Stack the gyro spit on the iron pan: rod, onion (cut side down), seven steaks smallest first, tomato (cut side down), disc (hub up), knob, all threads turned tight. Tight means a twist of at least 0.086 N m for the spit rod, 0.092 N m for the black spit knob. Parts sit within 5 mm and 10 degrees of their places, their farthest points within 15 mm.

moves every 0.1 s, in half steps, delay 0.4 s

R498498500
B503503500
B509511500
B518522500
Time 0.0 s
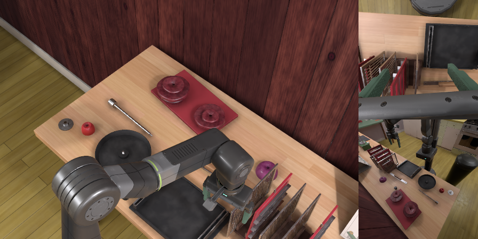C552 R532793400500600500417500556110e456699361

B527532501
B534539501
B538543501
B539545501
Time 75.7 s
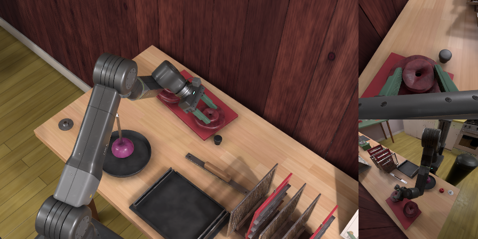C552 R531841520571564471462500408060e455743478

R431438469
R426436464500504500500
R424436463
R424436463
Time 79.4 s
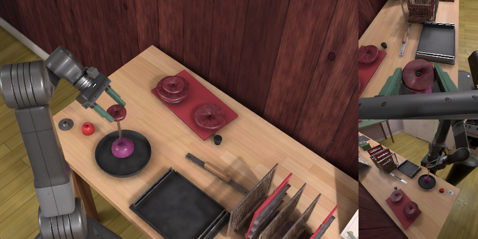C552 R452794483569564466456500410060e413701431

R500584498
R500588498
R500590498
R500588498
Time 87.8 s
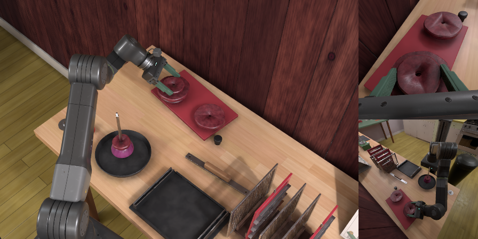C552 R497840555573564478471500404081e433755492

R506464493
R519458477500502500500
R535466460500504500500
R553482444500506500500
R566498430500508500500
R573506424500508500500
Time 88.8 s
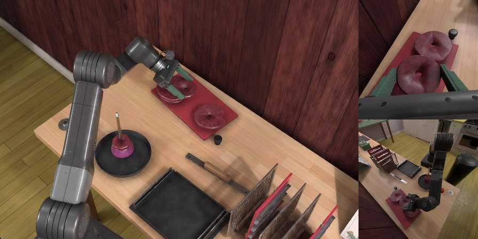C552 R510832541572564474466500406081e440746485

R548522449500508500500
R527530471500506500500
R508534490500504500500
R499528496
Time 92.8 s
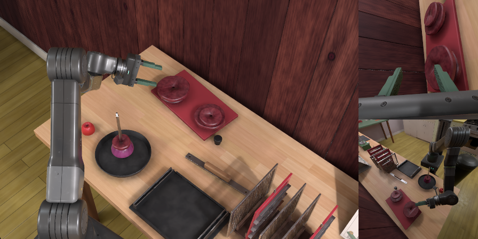C552 R481822551594533503469589467060e422740484

hold
R501498496
hold
hold
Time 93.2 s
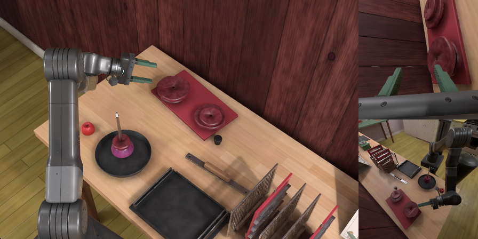C552 R477822553595531506472593475060e419741484

R498512498505502497500
R497528497512504492500
R495548497519504488500
R495560497524504483500
R495560495522504482500
R501550496519504486500
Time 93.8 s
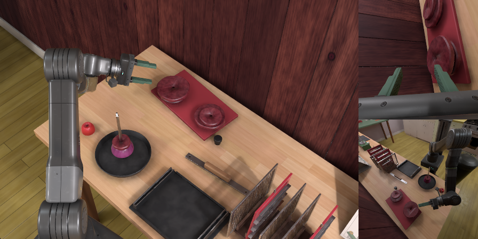C552 R477824553596529507473594477060e419742485

R515530497514502491500
R531512500507502495500
R533502499
R529498500
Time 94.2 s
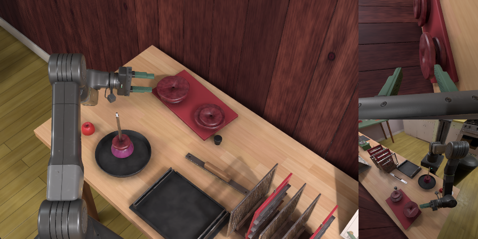C552 R476837553598516507485599494060e418754492

R525496499
R521496498
R511496498
hold
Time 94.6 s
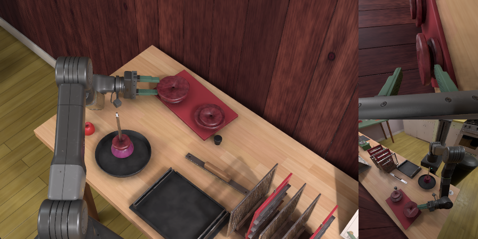C552 R481840554599512506488599499060e422760495

hold
R500498498502500500460
R500498498502500500460
R501498496500500500460
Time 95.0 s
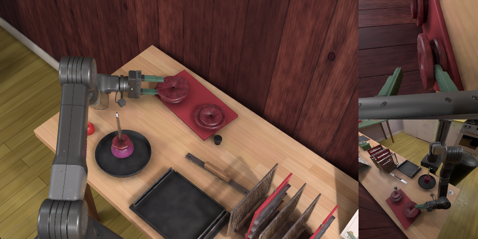C552 R485839554599512507488599499060e425760495

hold
R500498498500500500460
R500498498500500500464
hold
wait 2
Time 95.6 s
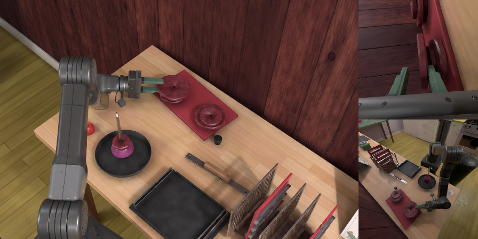C552 R485839554599512507488599499026e425760495

hold
hold
hold
R497478495500498498500
R490460490
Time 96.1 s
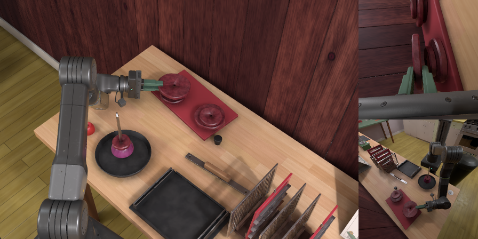C552 R485839554599513507487599499014e425760495

R471458473500494498500
R450464457500488498500
R432466445501486496500
R423466437501484496500
R420468434501484496500
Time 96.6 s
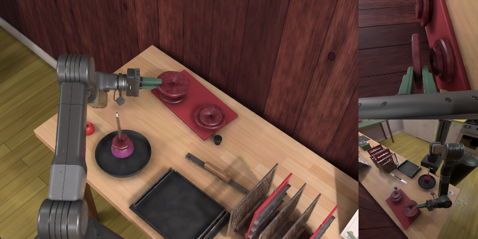C552 R483834552599512508488599499014e424756493

R420470432503484497500
R420474434503482497500
R420480434501482496500
R418488432501484496500
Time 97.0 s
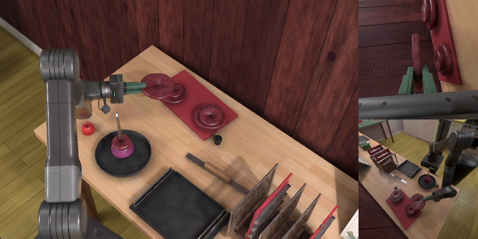C552 R467827540597510520490599498014e416744486

R417494431501484496500
R416504433501482496500
R418512433503482497500
R418522433502482498500
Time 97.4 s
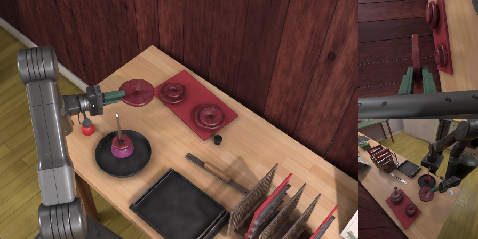C552 R449822526594508534493600497014e404734477

R420530434500482498500
R422538436501482496500
R423544439503482497500
R423546439503484497500
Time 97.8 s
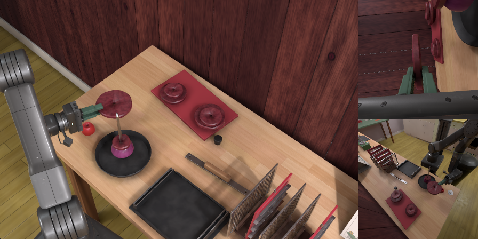C552 R431824511588506546495600498014e389732471

R423546439503484497500
R425548439502484498500
R429548442502484498500
R443550453502484498500
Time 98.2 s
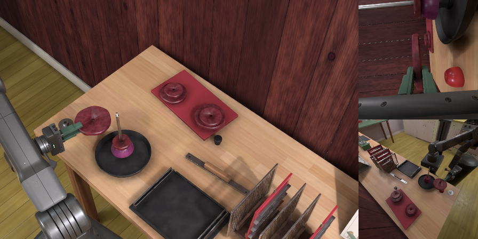C552 R413833498581503559497600498014e367739465

R460550467502486498500
R479544485500492498500
R493536496500494498500
R502526500
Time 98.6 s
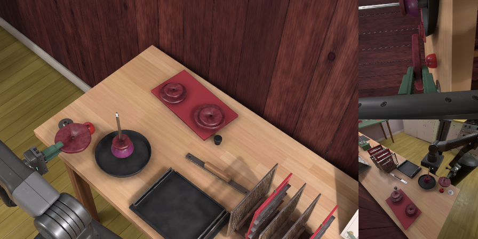C552 R397843485573501568499600499014e343752452

R504516501
R502508500
hold
hold
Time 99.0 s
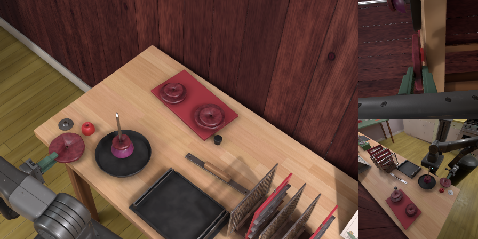C552 R393852482568500573500600500014e333764447

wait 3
R504498501
R503498503
hold
hold
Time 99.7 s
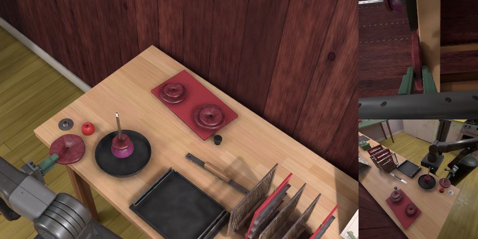C552 R393854482568500573500600500014e332767447

hold
R502500498500500500523
hold
hold
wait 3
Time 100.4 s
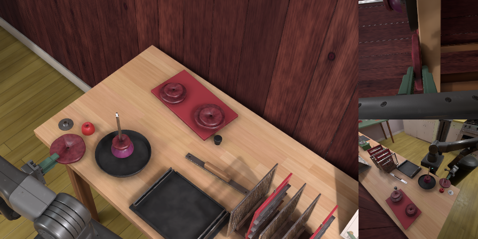C552 R393854482568500573500600500014e333766448

R493500492
R482500480
R476490470496500501500
R477472473487500503500
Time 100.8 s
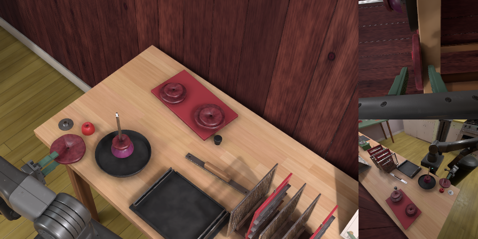C552 R393854482568500573500600500037e333767448

R487452483476500505500
R497436495468498505500
R515426507465500503540
R532420521466502497540
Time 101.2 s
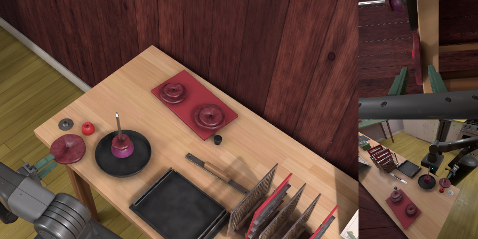C552 R389853479568501573500600499037e329765441

R550426535467504493540
R566440547468506489540
R578458557468506485529
R585476561470506486500
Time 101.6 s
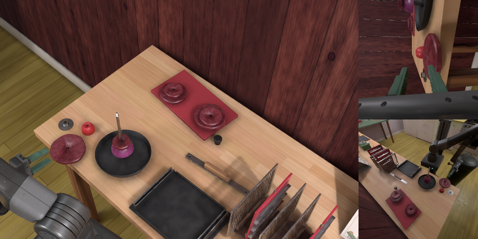C552 R388840477568519571497597476037e342739434

R587486563471504490500
R587492563471504492500
R587498563469504491500
R587502563471502492500
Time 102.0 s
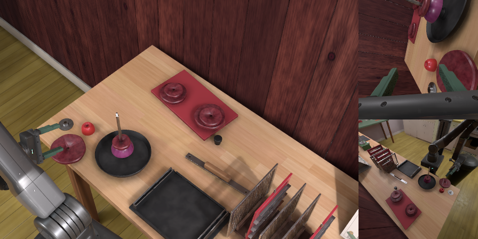C552 R402827487572531562503588452077e368719440

R587504563471502492500
R587504563471502494500
R584502565472500496500
R585502563472500496500
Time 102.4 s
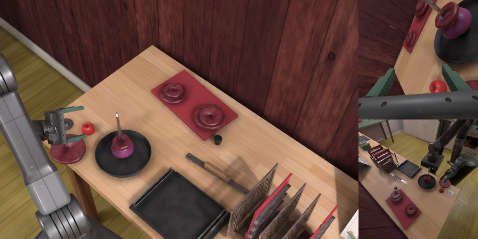C552 R421825501577539551507574433088e388715450

R585504563472500498500
R584504565471500500500
R585504563471498500500
R583506563471498500500
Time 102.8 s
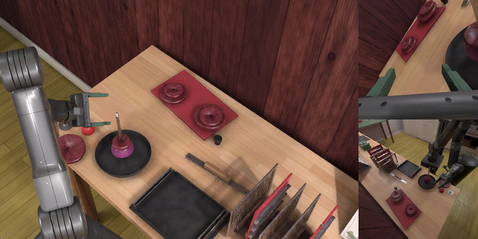C552 R440825516580545540509557418088e403716457

R582508565473498500500
R582512565473496502500
R581520560473496502500
R575526559475496503500
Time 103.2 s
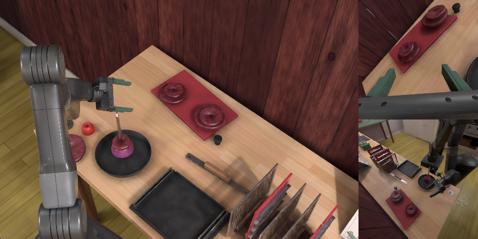C552 R459826530580553529509537408088e415719464

R564532553476498505500
R551534539481498504500
R535530528487496503500
R521522517491498502500
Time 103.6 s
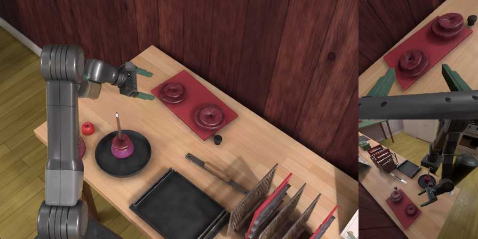C552 R478829544579559519511517402088e425727472

R510512508
R503504503
hold
hold
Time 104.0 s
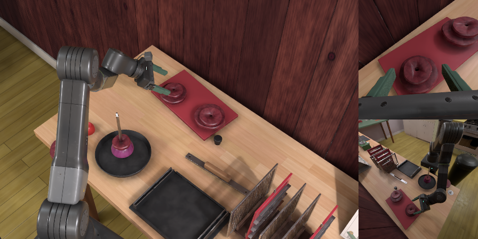C552 R490835553576564511512502401088e431737481

hold
hold
hold
R499498496
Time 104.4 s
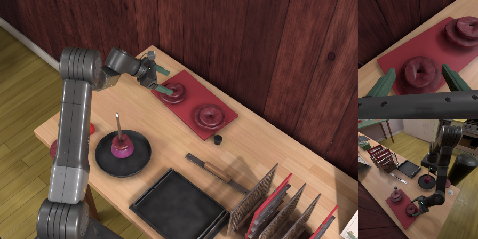C552 R492837555576564510512500401088e432739482

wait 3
R506512499
R514526501
R520536500
R523536499500498500500
R518528500
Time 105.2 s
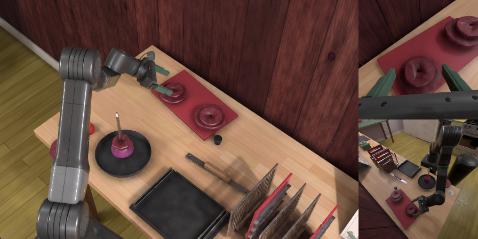C552 R491837555576564510513500401088e432739482

R510516500500500500500
R504508499
hold
hold
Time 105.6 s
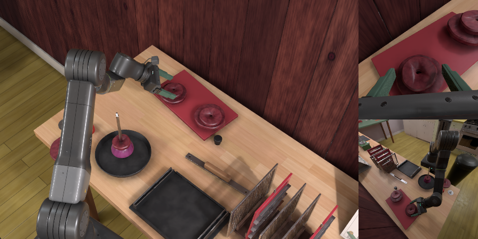C552 R495845555576564510513500401088e435744485

R501496496500500500460
R501498496500500500460
R500498498500500500460
R500498498
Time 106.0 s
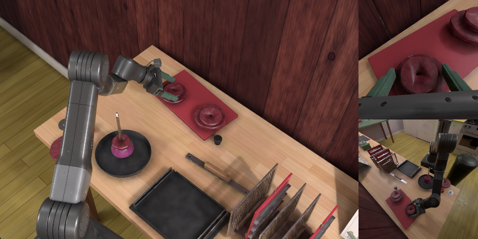C552 R497847556576564510513500401088e436746487

R500498498500500500460
R501498496502500500490
R500498498502500500490
R500498498500500500490
hold
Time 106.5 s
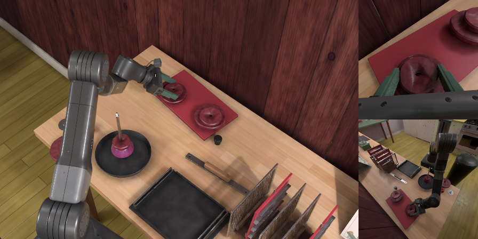C552 R497847555576564510513500401071e436746486

hold
hold
hold
hold
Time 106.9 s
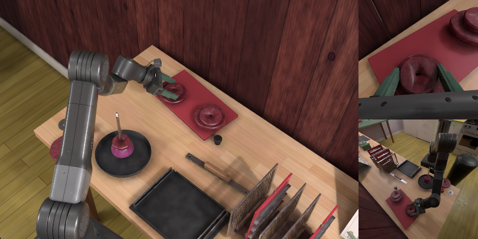C552 R497847555576564510513500401071e436746486

R501480496
R499460496
R494446489
R488440479
R479436465500502500500
R470436451
R464432439500502500500
R462430430
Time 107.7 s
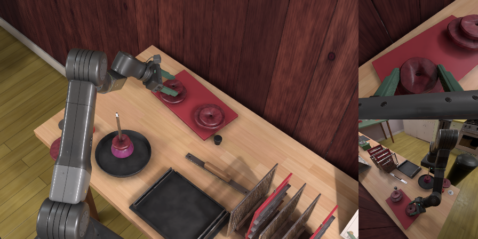C552 R496840555576564510513500401071e435741483

R458430430500502500500
R458428430500504500500
R460428430
R460430430
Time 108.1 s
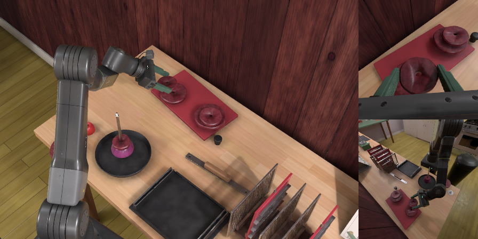C552 R490826545576564510512500401071e430728473

R458430430498504500500
R458428430
R457430432
R458432428500502500500
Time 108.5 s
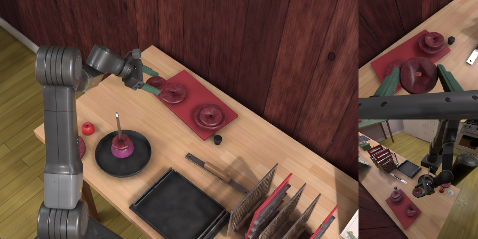C552 R481810530576564509511501401071e424714456

R453442423500504500500
R450454418
R450476418
R452496420500502502500
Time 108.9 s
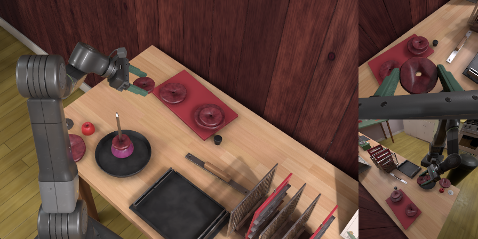C552 R471795515577564507509500400071e419704438

R459510434500504502500
R468516448
R479516465
R488514479
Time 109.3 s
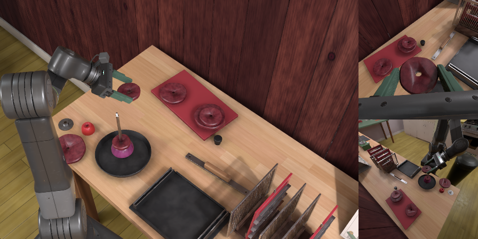C552 R461785497577564506508500400071e417697418

R496508491
R498502498
hold
hold
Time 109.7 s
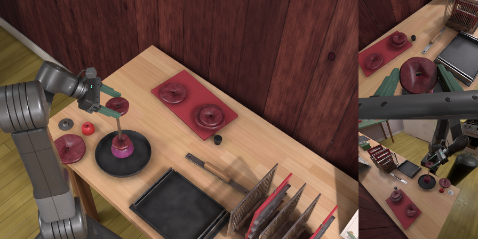C552 R453788485576564505506500400071e416696410

hold
hold
hold
R502500500
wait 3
R500510498
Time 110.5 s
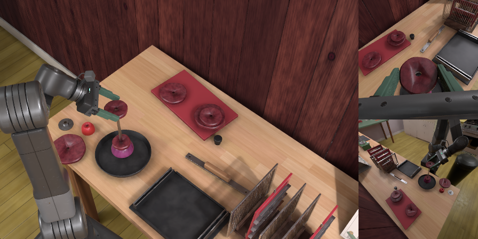C552 R452789484576564505506500400071e416696410

R500520498
R500526500
R500528500
R500528498
R500530498
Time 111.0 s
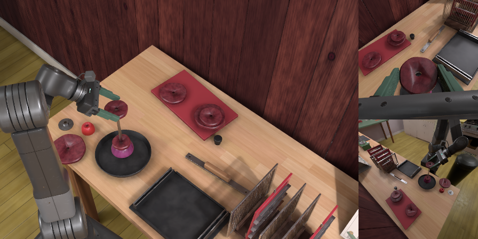C552 R452790484576564505506500400071e416696411

R500550498
R502572498
R502584498
R502588498
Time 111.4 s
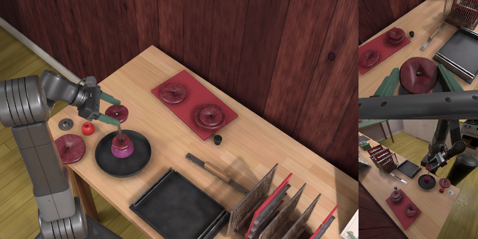C552 R452796485577564505506500400071e415697415

R502590498
R500588498
R500580498
R502570498
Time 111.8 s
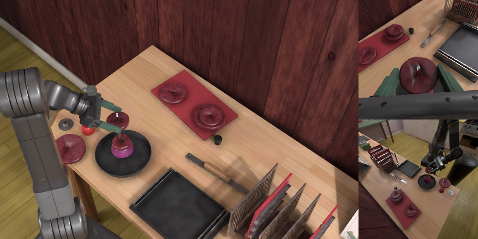C552 R452806485578563505506501400071e413699425

R502558498
R500548498
R500540498
R502534498
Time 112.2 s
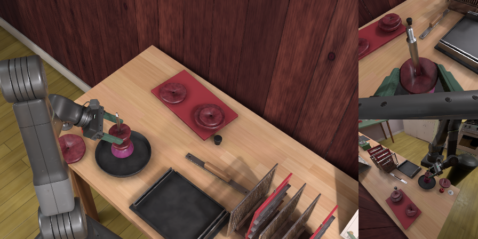C552 R452822485578562505506501400071e409705440

R502526498
hold
hold
R502512498
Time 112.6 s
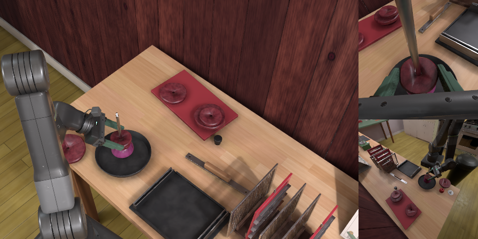C552 R452830485578563505506501400071e408709448

R502504498499500506516
R500502498
hold
hold
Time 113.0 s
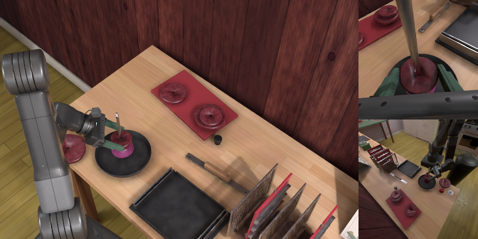C552 R452830485578562505506500400071e408710449

R498498500
R484490499
R464480498500500500512
R443468508
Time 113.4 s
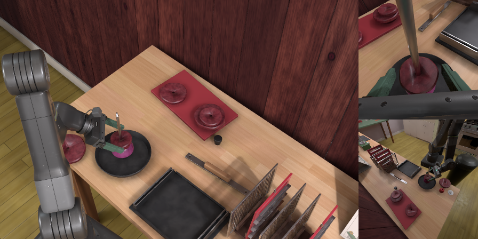C552 R452831484577564505506500400087e408709448

R433460525500502500500
R459464559
R491474588
R513482603500502500500
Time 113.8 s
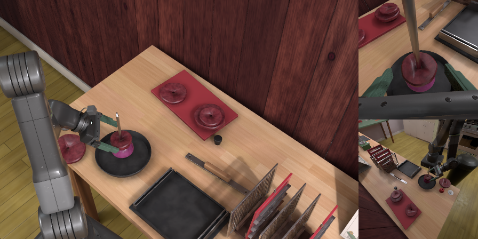C552 R447827485577564505506500400099e406708445

R521484605
R536486600502502500500
R553492589502502500500
R573500569500502500500
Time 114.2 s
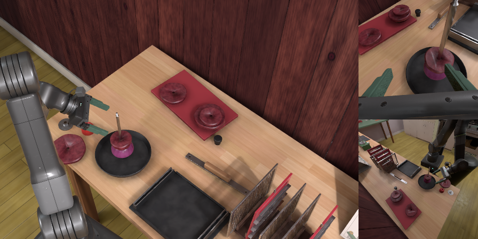C552 R440820500577564504505500400099e403708444

R592508550500502500500
R602512528502502498500
R607516508502502498500
R608520494
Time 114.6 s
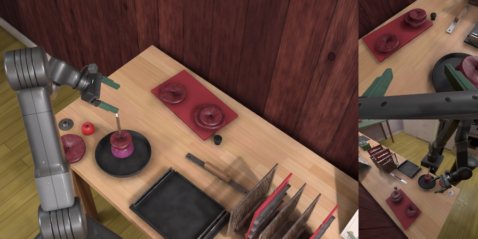C552 R449818521576565502503500400099e406714455

R607522488
R608522484500502500500
R606522484
R605522486
